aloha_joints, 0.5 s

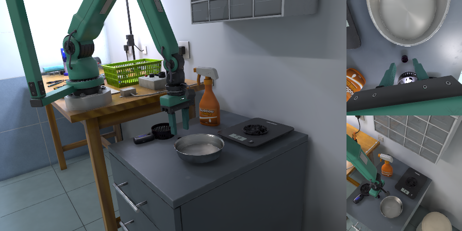R joints 15 40 121 19 -158, 370 -96 53, 1 0 -100, -60 -80 0, 45. Camera 535 -924 383, -21 93 -32, 98 19 -8
[0.254, 0.690, 2.112, 0.329, -2.758, 0.41]

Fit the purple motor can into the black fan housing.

[0.255, 0.734, 2.096, 0.312, -2.752, 0.41]
